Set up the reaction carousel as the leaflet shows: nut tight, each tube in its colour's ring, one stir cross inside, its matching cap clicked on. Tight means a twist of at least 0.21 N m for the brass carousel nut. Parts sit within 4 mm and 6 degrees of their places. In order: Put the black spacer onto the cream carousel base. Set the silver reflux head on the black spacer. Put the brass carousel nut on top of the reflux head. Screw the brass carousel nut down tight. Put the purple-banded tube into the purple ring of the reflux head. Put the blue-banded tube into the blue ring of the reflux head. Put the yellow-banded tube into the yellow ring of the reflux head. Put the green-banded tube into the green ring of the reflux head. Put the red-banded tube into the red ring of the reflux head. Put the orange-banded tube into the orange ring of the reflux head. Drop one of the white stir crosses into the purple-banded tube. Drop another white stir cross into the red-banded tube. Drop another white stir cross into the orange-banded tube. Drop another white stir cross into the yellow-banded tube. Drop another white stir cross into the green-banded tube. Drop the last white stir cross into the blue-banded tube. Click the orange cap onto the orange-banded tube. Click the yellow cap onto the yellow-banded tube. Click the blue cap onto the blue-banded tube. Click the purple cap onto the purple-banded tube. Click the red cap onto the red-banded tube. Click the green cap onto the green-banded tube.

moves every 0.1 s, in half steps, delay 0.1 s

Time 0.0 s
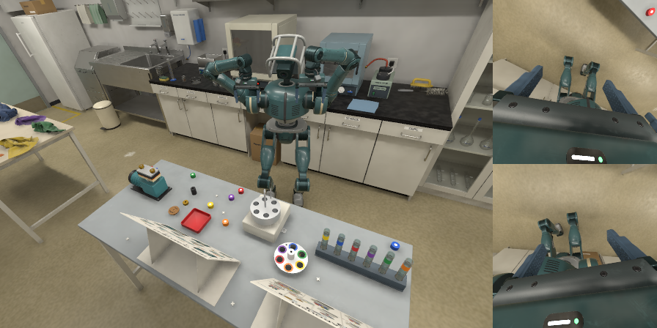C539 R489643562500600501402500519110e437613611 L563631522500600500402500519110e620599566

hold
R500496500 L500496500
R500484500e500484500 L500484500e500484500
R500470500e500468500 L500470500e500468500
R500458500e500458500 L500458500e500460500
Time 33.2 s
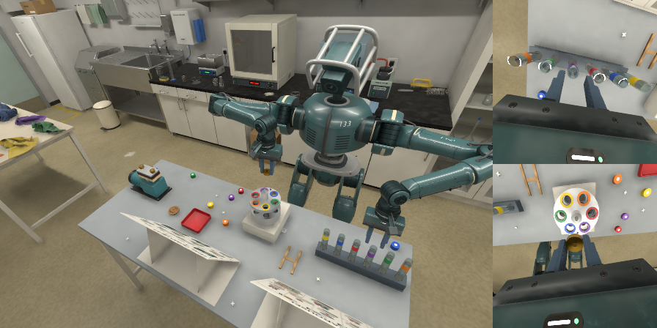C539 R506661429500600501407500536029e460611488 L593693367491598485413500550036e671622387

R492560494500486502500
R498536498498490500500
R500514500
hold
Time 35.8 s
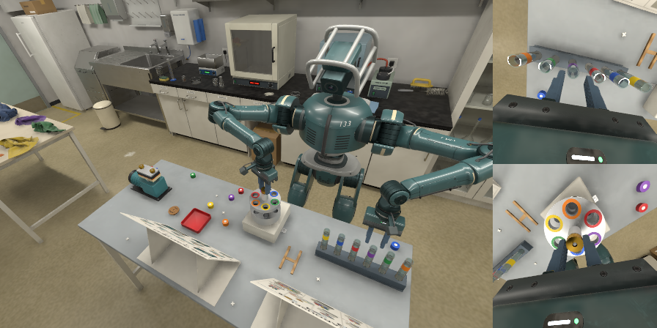C539 R504681426500600500459499591029e459618486 L593693367491598485413500550036e671622387

R500506500498604500500e502488502
R500506500498604498500
R500506500498604498500
R500506500498604500500
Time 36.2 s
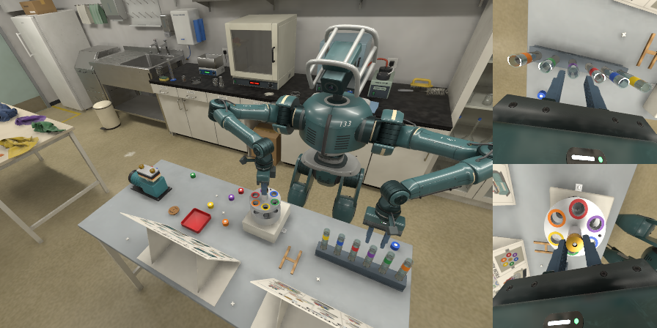C539 R504681426500600500535500594029e459616486 L593693367491598485413500550036e671622387

R500506502500604500500e504488500
R500506502498604500500
R500506502498604500500
R500504502500604500500e504488498
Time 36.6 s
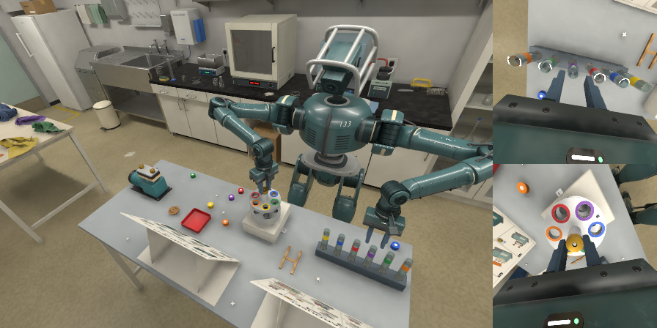C539 R504681426500600500591500542029e460614486 L593693367491598485413500550036e671622387

R500504502500604500500
R500504502500604500500
R500504502500604500500e506486498
R500504502500604500500
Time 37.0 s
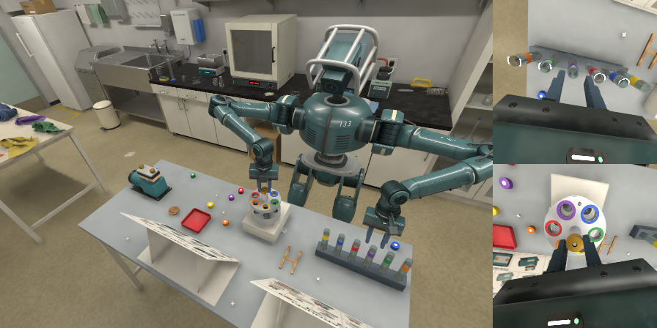C539 R504681426500600500597500475029e460612486 L593693367491598485413500550036e671622387

R502504502500604500500
R502504502498604500500e506484500
R502504502498602498500
R502504502500602498500
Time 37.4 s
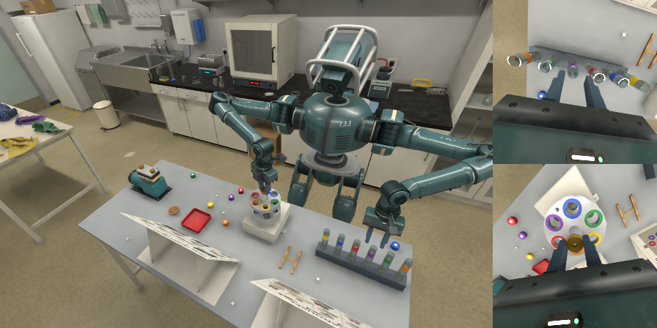C539 R503681426499600500543500410029e462608486 L593693367491598485413500550036e671622387

R502504502500604498500e508484498
R502504502500604498500
R502504502500604498500
R502504502500596498500e510482498
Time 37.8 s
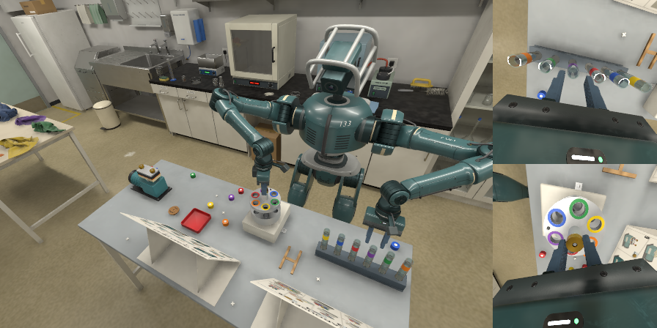C539 R504681426500600500467500406029e463604486 L593693367491598485413500550036e671622387

R502504500500560500500
R502504500500522500500
hold
hold
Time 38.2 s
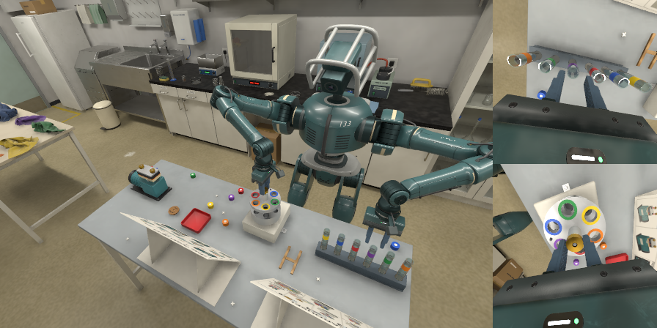C539 R504681426500600500443500418029e465602486 L593693367491598485413500550036e671622387

R500504500500500500511
hold
hold
hold
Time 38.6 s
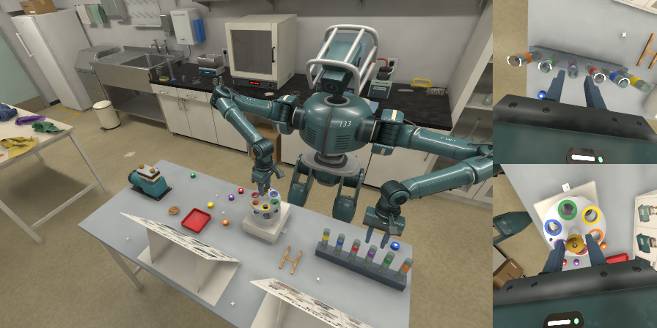C539 R504682426500600500443500418040e465602486 L593693367491598485413500550036e671622387

R502500502500476500500
R500500500500434500500
R500500500500406500500
R500500500500398500500
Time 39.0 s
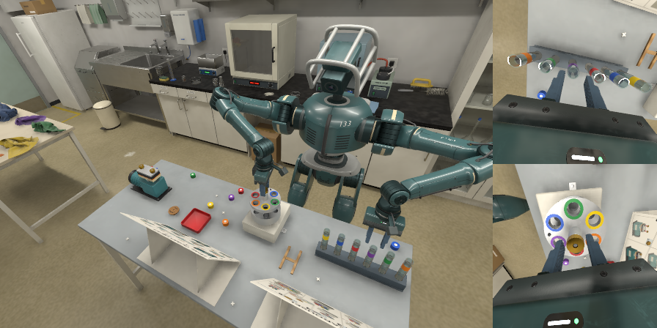C539 R504682426500600500472500404040e464604486 L593693367491598485413500550036e671622387

R500500500500396500500
R500500500502396500500e494512500
R500500500502398500500
R500500498500398500500
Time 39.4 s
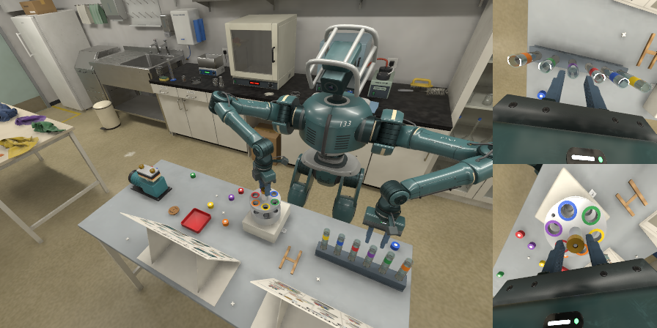C539 R504682427500600501548500412040e462608486 L593693367491598485413500550036e671622387

R500502500500396500500
R500502502500396500500e498510500
R500500500500396500500
R500500500500398500500
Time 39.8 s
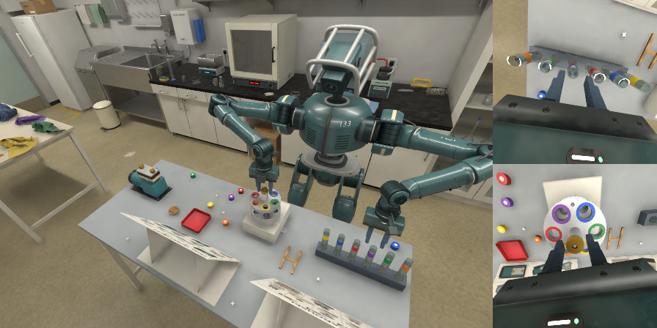C539 R504682427500600500598500482040e460611486 L593693367491598485413500550036e671622387

R500500500500398500500
R500500500500396500500
R500500500502396500500e498506498
R500502500502396502500
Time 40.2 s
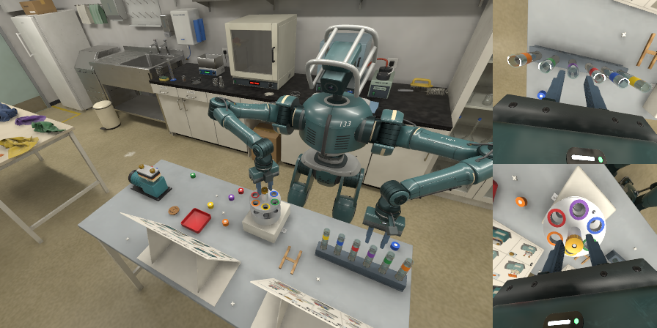C539 R504682427500600500583500556040e459614486 L593693367491598485413500550036e671622387

R500500498500396500500
R500500500500398500500
R500500500500398500500e498508500
R500500500502396500500
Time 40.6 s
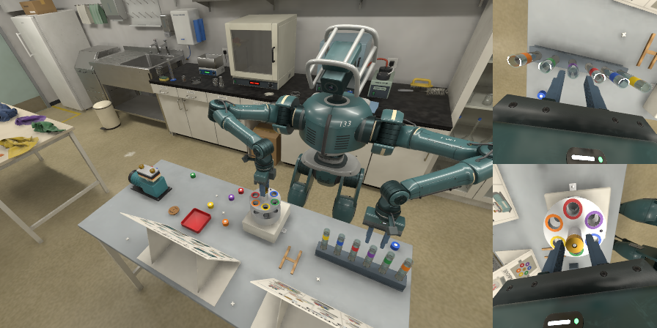C539 R504682427500600500528500596040e459616486 L593693367491598485413500550036e671622387

R500500500502396500500
R500502500500396500500e498508500
R500502500500396500500
R500500500500398500500
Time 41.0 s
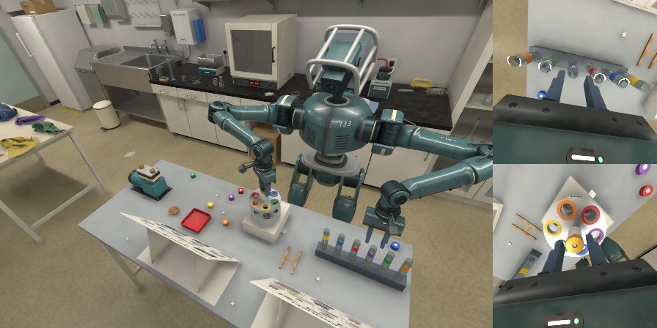C539 R504682426500600500452500588040e458618486 L593693367491598485413500550036e671622387

R500500500502398500500
R500500500502396500500e500504498
R500500500500396500500
R500500500500396500500
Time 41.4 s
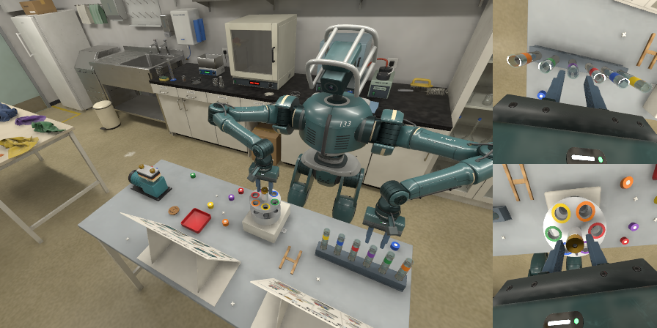C539 R504682426500600500404500528040e458620486 L593693367491598485413500550036e671622387

R500500500500420502500
R500500500500462502500
R500500500
hold
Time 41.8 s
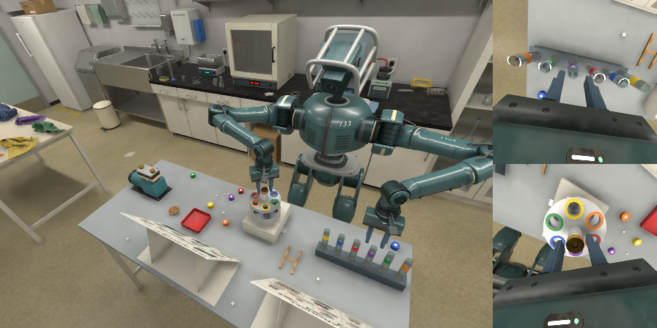C539 R504682427500600500402500482040e457622486 L593693367491598485413500550036e671622387

hold
R500500500500500500460
hold
hold
hold
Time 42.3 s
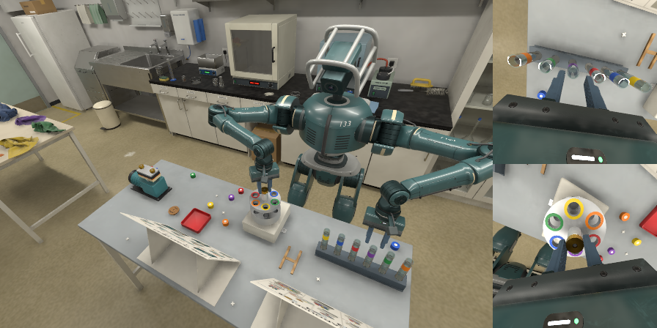C539 R504682426500600500402500482029e457622486 L593693367491598485413500550036e671622387

R502500500500524500500e502494498
R502500500500566498500
R500500500500594498500e502490502
R500500500498602500500
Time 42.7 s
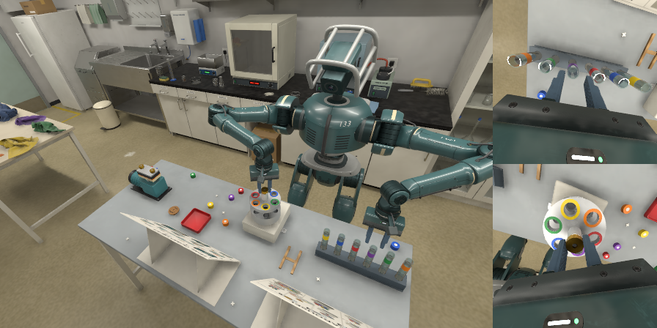C539 R504682426500600500400500505029e458621486 L593693367491598485413500550036e671622387

R500500500498604500500
R500500500498604500500e502490500
R500500500500604500500
R500500500498604498500
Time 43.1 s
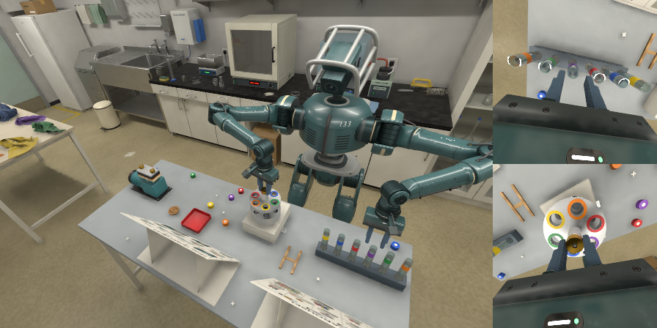C539 R504682426500600500440499580029e458619486 L593693367491598485413500550036e671622387

R500500500498602500500e504488500
R500500500498602500500
R500500500498604500500
R500500500498604500500e502490502
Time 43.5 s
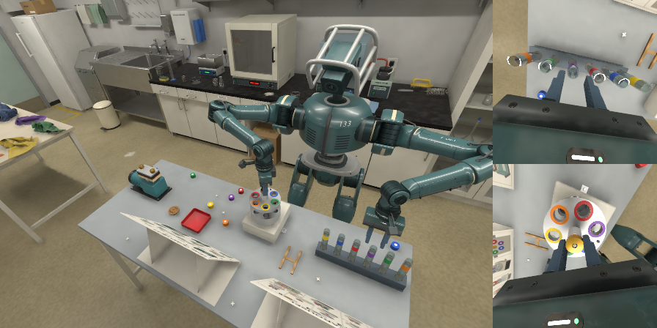C539 R504682426500600500504500600029e459617486 L593693367491598485413500550036e671622387

R500500500498604500500
R500500502498604500500e504484504
R500498502498604500500
R500498502498602500500
